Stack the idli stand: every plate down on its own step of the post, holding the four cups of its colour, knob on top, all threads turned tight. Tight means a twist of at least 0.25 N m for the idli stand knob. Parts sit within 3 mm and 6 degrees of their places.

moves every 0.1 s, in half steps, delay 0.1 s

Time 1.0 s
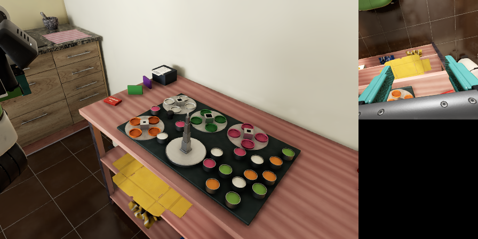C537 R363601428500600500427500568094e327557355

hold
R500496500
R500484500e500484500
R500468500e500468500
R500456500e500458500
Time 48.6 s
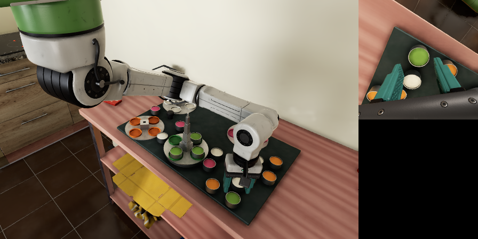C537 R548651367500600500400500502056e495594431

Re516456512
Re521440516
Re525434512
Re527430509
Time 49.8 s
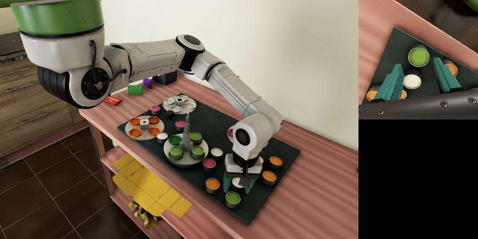C537 R548651368500600500400500502056e506566433

R499514502
R499532502
R499548502500502500500
R498554499
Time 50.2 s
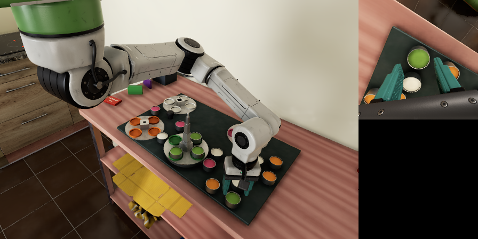C537 R548655368500600500400500502056e505569433

R500548500e502524492
R498538499501500498486
R500522500
R498510499500500500500
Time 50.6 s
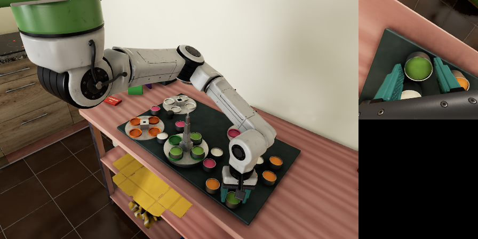C537 R548665368500600501400500503056e506574432

hold
R500500500
hold
hold
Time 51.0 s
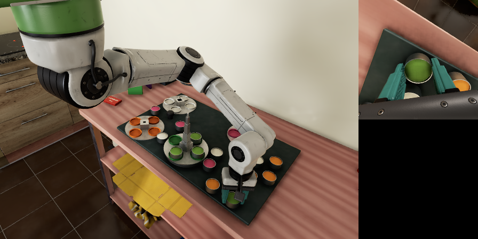C537 R548666368500600500400500503046e506575431

hold
R500500500500500500493
R500500500500500500504
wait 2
Re492512502
Re482532504
Re473548503
Re469554501
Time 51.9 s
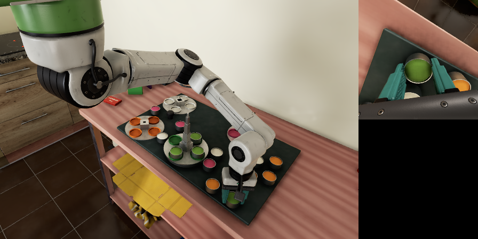C537 R548666368500600500400500503046e504579432

Re471554498
R500492500e474548497
R498476499e481528501
R491452504500498500500
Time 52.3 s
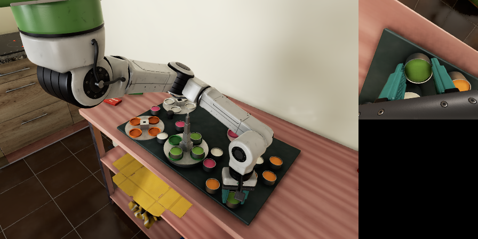C537 R548665368500600500400500503046e498590431

R478428515500496500500
R458418529500494500500
R438428545500492500500e443458548
R423444555499492502500e422462552
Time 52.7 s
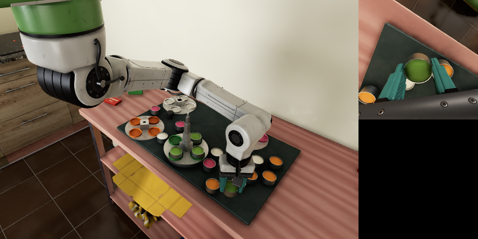C537 R543652371501600500400501500046e493586436

R414460559499492502500e402472550
R409472563502490501500e392476544
R408480565502490501500e382476539
R408484565499490502500e370476530
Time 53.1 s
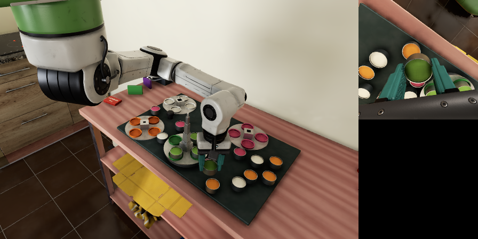C537 R526642384501600500400501493046e473579447

R408484565499492502500e365472520
R409486568502492501500e358466511
R411486571502490501500e357464497
R419484578499490502500e357458485
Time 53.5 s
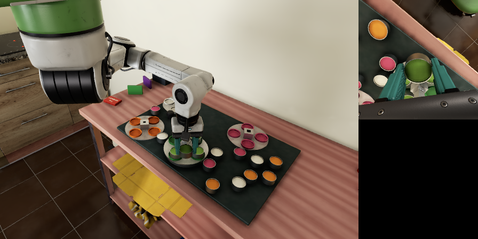C537 R506639398501600500401501487046e443573452

R428484586499490502500e360472471
R445486593500490500500e379494461
R470488602500490500500e418500467
R496498601502492501500e460526477
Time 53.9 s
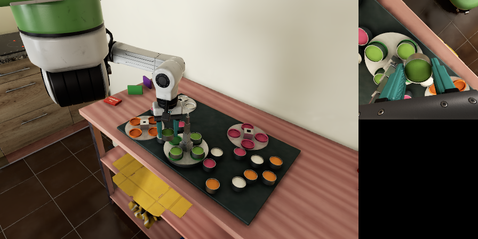C537 R491636416500600500402500479046e414568446

R519518589502492501500e498538492
R532546562500490500500e524540502
R537574532502490501500
R535580508503492499500
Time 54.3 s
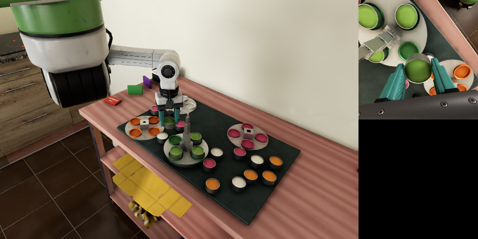C537 R492638433500600500403500474046e411574443

R525562493501494498500
R514536492500494500500
R506514494
hold
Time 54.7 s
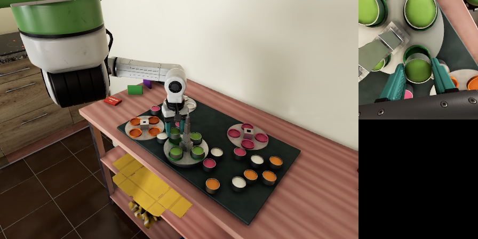C537 R498653435500600500405500468046e416583443

hold
hold
R500510500
R500520500501500498500
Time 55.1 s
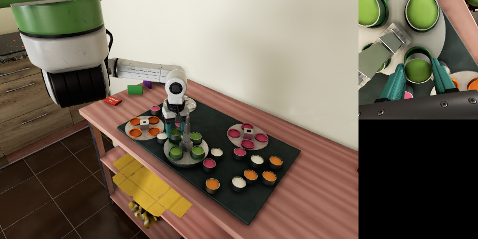C537 R498654435500600500405500467046e417583443

R501524498
R501518498
R502512501e503502499
R500508500500500500510e502496501
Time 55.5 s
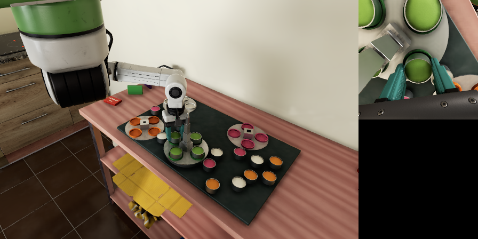C537 R498658435500600501406500467046e417586442

hold
hold
hold
hold
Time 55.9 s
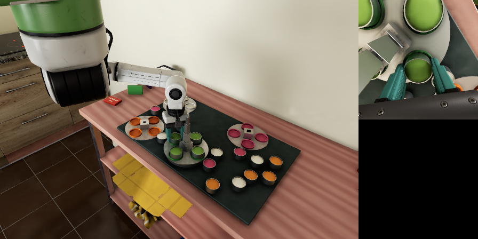C537 R498659435500600501405501467048e417585442

hold
hold
hold
R500484500500500500493
R498470503
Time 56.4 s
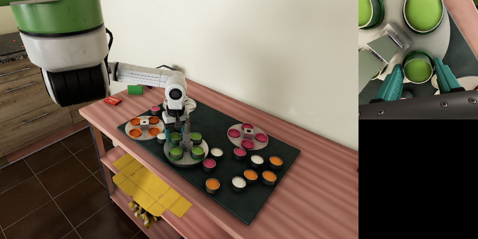C537 R498659435500600501406500467056e417585442

R487464523505500503500
R473468547510498503500
R466478575516496504500
R468490597519496506500e485464505
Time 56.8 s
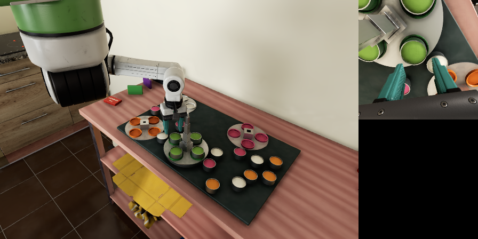C537 R495652440499600504406500467049e414581443

R483494610522494510500e512464516
R499494612522494510500e530472520
R512496613523496508500e539480520
R516496613523496508500e548484520
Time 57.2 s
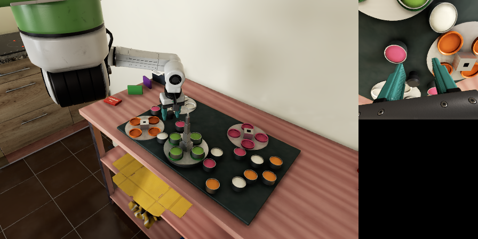C537 R492651465492598521407500463049e416574445

R522496611523494508500e557486521
R525496611523494508500e563490519
R527496610522496510500e566492517
R527498610522496510500e570496514
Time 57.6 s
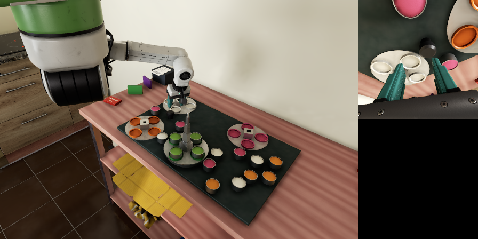C537 R495650486485593534409500459049e427571450

R527504603523494508500e572500511
R524510592522496510500e572506507
R518516561518496508500
R511518529513498505500
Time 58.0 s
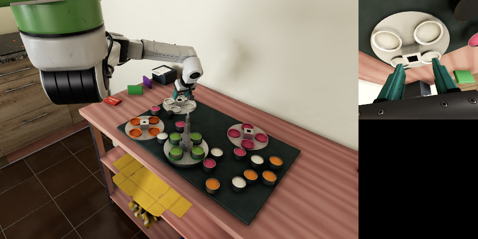C537 R501651508477586546410500456049e442571452

R504512509508500502500
hold
hold
hold
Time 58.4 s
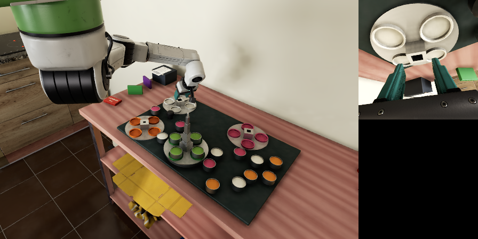C537 R502653512474582551411500455049e447573452

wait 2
R496518507
R492536514
R491542516
R494536515500500500460
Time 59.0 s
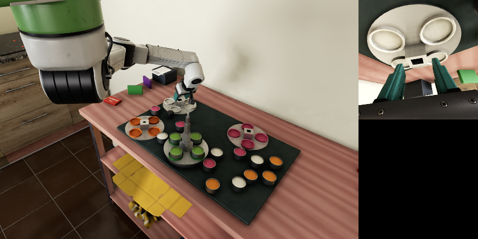C537 R502656513474582551411500455049e448575451

R497524510500500500460
R500510504500500500460
hold
hold
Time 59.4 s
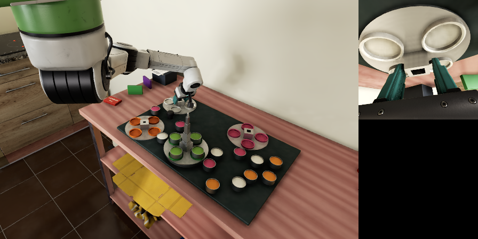C537 R501663516474582551411500455049e449579450

R498500499500500500460
R498500499500500500490
R500500500500500500490
R500500500500500500490
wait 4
R500488500
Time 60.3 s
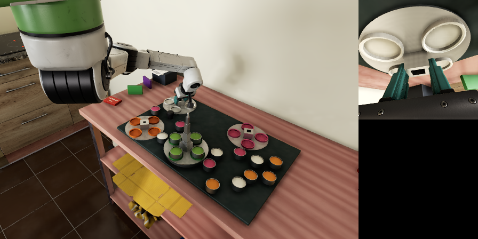C537 R500663516474582551411500455038e449579450

R500474500500504500500e490478506
R502448497500516500500e467458509
R503428490500530500500e447450509
R507418479500546500500e428444505
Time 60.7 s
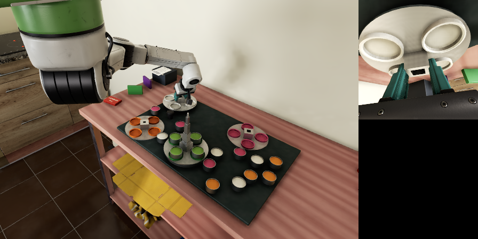C537 R501658515477582552408500460038e446575452

R511418465500560500500e408454496
R511424449500566500500e400484485
R511428440500566500500e401502476
R512434433500566500500e408508471
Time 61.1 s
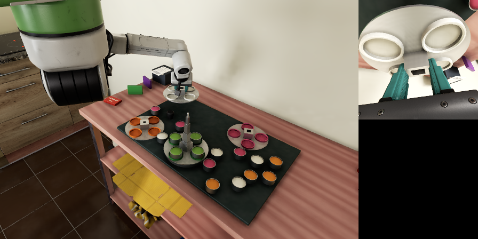C537 R503641508500582557400500499038e428566451

R514440427500566500500e415512468
R513444420500568500500e425512466
R512446417500568500500e433498469
R513450416501566498500e444508468
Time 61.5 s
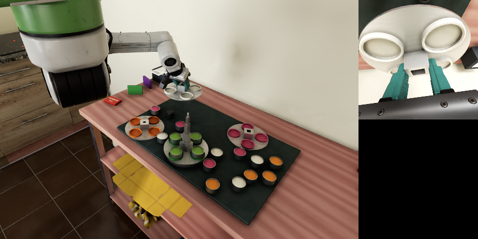C537 R505627490530582549415499552038e410568444

R513454413501566498500e451510470
R513456408498568499500e457496475
R509458406498568499500e465484480
R509462406498566499500
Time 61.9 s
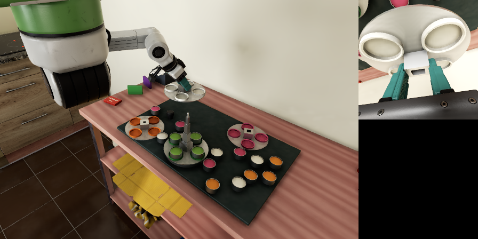C537 R508617471549582529450499587038e399568438

R509466404500566500500
R508470401500568500500
R506472400498568499500
R506476400498568499500e505510503
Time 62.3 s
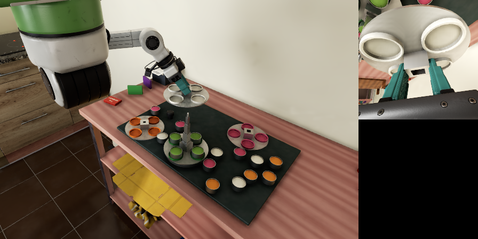C537 R509610451557582503497499600038e394567435

R506480400498568499500e517510510
R505490406498568499500e526514515
R504498417498564499500
R504508440500554500500
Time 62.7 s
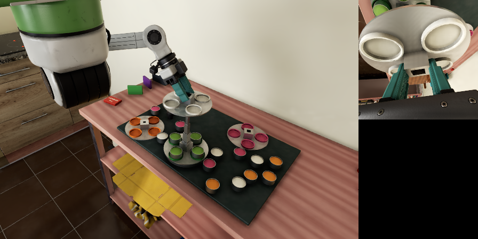C537 R510608430551582475545500589038e397569437

R504510465500540500500
R502508485498522499500
R500502496498508499500
hold
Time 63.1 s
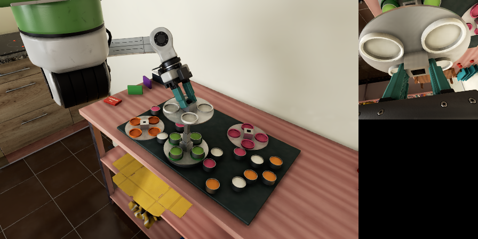C537 R510609424544582463565500576038e403573440

hold
R500516500
R500536500e498514495
R500550500
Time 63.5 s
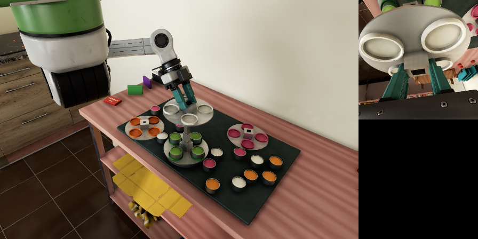C537 R510612424543582462566500575038e403574440

R499556502
R500558500
R500558500
R500556500502500501500e500526491
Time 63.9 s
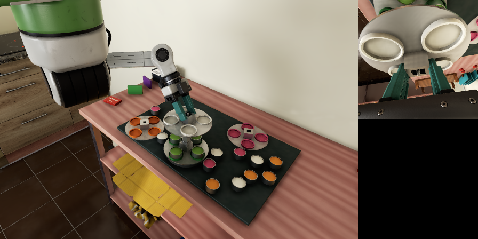C537 R510624424543582462566500575038e403580437

R498552499e502522492
R498540499e499518493
R500526500e498514495
R500514500e499506497
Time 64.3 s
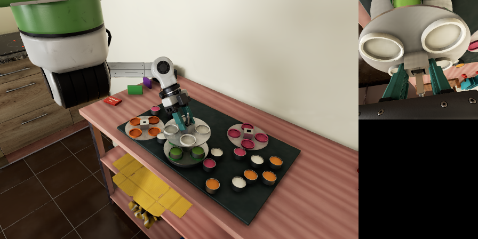C537 R510635424543582463566500575038e403586435

R500508500
hold
hold
hold
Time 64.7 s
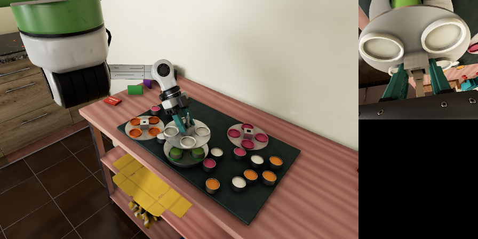C537 R510637424543582463566500575038e403587435

R500502500
R500508500
R500516500
R499522502
R499526502
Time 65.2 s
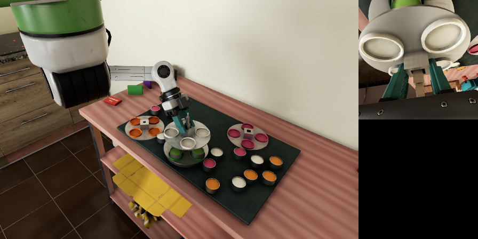C537 R510639424543582463566500575038e403588434

R500526500
R500522500
R500518500
R500512500
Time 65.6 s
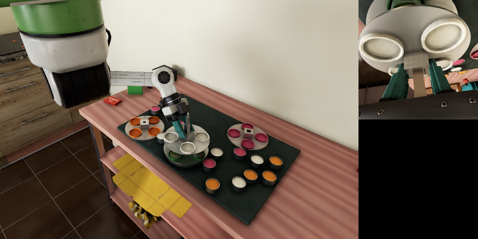C537 R510644424543582463566500575038e404592433

R500508500500500500510
hold
hold
hold
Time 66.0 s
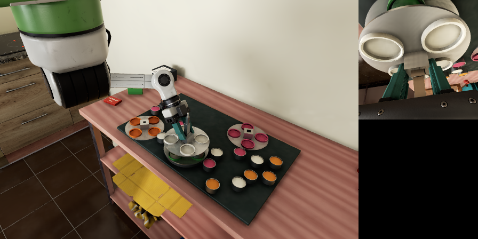C537 R510646424543582463566500575038e404593432

hold
hold
hold
hold
R500486500500500500508
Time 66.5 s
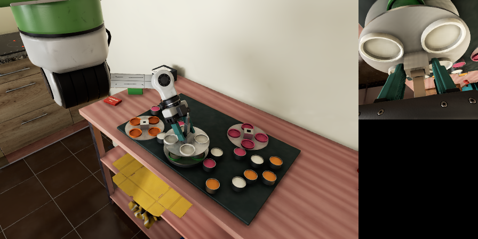C537 R510646424543582463566500575048e404593432

R501468498
R510444494502498504500e507460525
R519428490507498508500e523442541
R541436477510496510500e551438552
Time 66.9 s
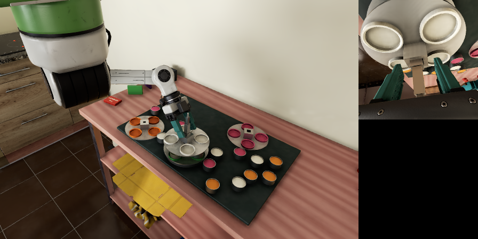C537 R511640424542583464565500576056e404589435

R563456467511494513500
R578482459512494516500
R585504459512494516500
R590520464513494514500
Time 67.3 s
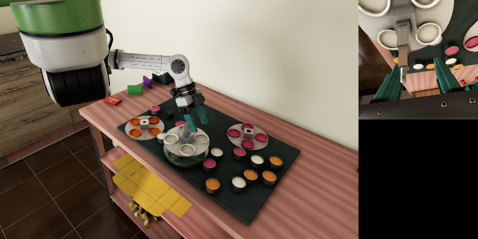C537 R523630417535589472563500578056e421577447

R590530471514494515500e641484523
R591536478513494517500e644486510
R591542485512494516500e638496496
R589546493512494516500e631500485
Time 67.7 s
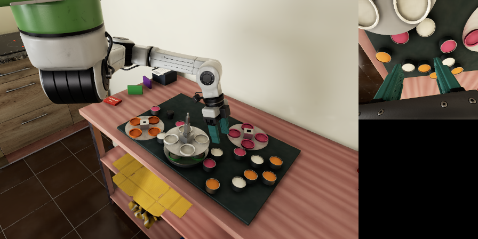C537 R542636411525595482559500581056e451574452

R589548498512494516500e625504474
R588550504512494516500e618506466
R584554506512494516500e612510458
R580552509512494516500e607512450
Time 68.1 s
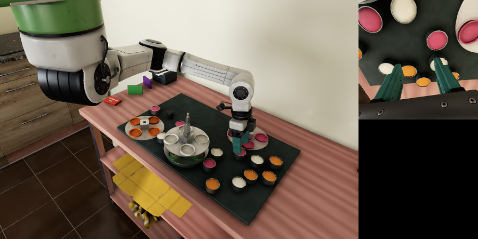C537 R562647410513599491556500583056e479575447

R573548509512496516500e598512445
R552536509509496512500e575510453
R533524507507496508500e549504466
R515510506504498505500
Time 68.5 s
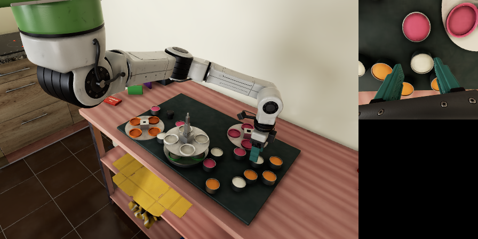C537 R577657412502600499553500585056e499577436

hold
hold
hold
R498514499
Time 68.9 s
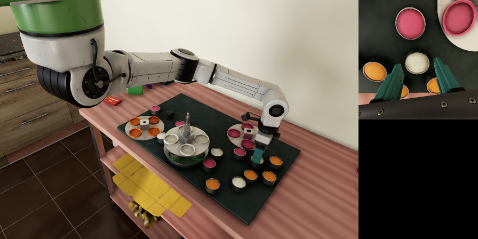C537 R579658412500600500552500586056e502577433

R499528497
R499534497
R498530499500500500486
R500518500
